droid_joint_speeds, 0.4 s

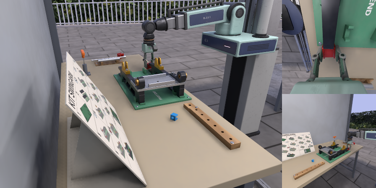R joints 6 84 32 32 0 -84 -100, 567 -53 845, 0 0 -100, 100 7 0, 33. Torso joints 642. Base. Camera 1015 1127 1237, -28 -86 -43, -95 33 -3

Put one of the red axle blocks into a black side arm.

[-0.01, 0.00, -0.004, -0.004, 0.00, 0.01, 0.06, 0.76, 0.000, 0.000, 0.000, 0.000]
